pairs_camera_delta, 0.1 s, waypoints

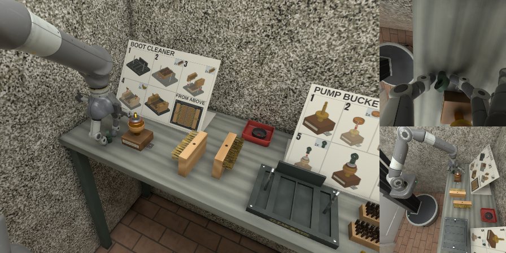R -296 34 859, -5 80 60, 37 -54 75, 31, tips 0 -29 176, 30 125 157, 0 26 178, -30 125 157. Base. Camera 586, 6 -80 -60

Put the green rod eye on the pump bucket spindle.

position x=+0 y=+2 z=+1 rotation rx=+0.1 ry=+0.0 rz=+0.0 grip=-15 thumb thumb_x=+0 thumb_y=+8 thumb_z=+0 index index_x=+0 index_y=+0 index_z=+0 middle middle_x=+0 middle_y=-8 middle_z=+0 ring ring_x=+0 ring_y=+0 ring_z=+1 | base forward=+0 left=+0 turn_left=+0.0
